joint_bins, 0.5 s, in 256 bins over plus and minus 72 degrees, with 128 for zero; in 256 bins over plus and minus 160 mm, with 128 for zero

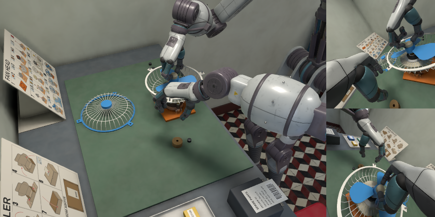R joints 29 32 -23 127 36 -88 13, 558 -127 178, -1 0 -100, 87 49 -1, 13, tips 24 34 134, 26 78 135, 9 56 78. L joints 69 49 -77 113 49 -40 23, 635 42 158, 14 -16 -98, -66 72 -21, 58, tips 21 -18 153, 34 -97 155, 9 -97 155. Torso joints 549. Base. Camera 943 701 844, -28 -68 -68, -92 40 -2

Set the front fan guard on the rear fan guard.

128 128 128 128 128 128 128 54 128 124 128 127 136 128 128 129 136 128 128 128 128 128 128 128 125 128 128 128 128 128 128 128 128 128 128 128 128 128
